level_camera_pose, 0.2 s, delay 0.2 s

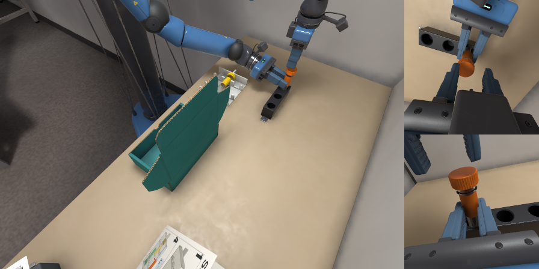R 291 540 578, 79 21 -58, -59 -1 -81, 23. L 296 454 588, 1 100 -2, 49 1 87, 42. Base. Camera 617, -2 84 54, 100 3 0
R573635394579521442441499419023 L574614397501600498549501587042 B500500500

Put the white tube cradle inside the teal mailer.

R572624395579521442441500419010 L572612418511599490496511599042
